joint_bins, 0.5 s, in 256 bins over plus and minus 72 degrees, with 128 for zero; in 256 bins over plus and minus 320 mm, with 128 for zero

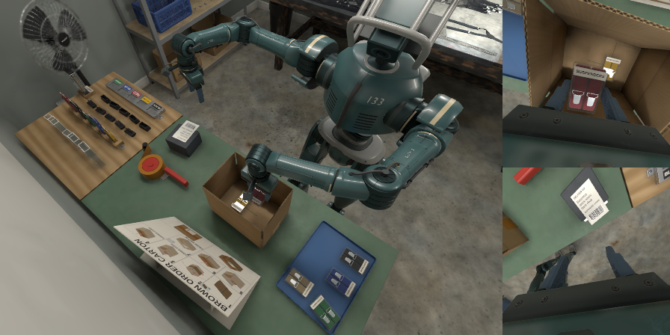R joints 102 84 -87 92 -88 104 16, 391 -513 1137, 0 0 -100, -13 -99 0, 71. L joints 99 2 -100 72 -79 84 78, 487 -46 1062, 0 1 -100, 18 -98 -1, 57. Torso joints 482. Base. Camera 746 223 1830, -34 -40 -85, -73 68 -3

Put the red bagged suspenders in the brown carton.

128 128 128 128 128 128 128 164 104 123 115 117 113 107 124 124 128 128 128 128
